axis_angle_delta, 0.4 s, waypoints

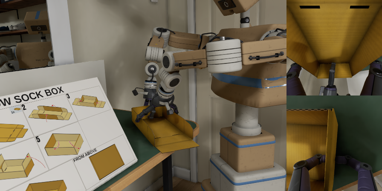R 443 -110 9, 15 13 -98, 16 -98 -11, 7, tips 0 -14 126, 0 9 123. L 425 15 51, 9 -57 -82, 99 16 0, 126, tips 0 90 135, 0 -85 138. Base. Camera 660 1043 379, -17 -96 -21, -98 18 -6

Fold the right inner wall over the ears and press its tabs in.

right position: 0.2 -0.3 0.0; rotation: -0.92 -0.32 -0.21 0.9; gripper: 0.0; thumb: 0.0 1.5 -0.6; index: 0.0 -1.7 -0.4
left position: 0.0 -0.1 -0.1; rotation: -0.57 0.71 -0.41 0.1; thumb: 0.0 0.1 0.0; index: 0.0 -0.3 -0.2
base: 0.0 0.0 0.0
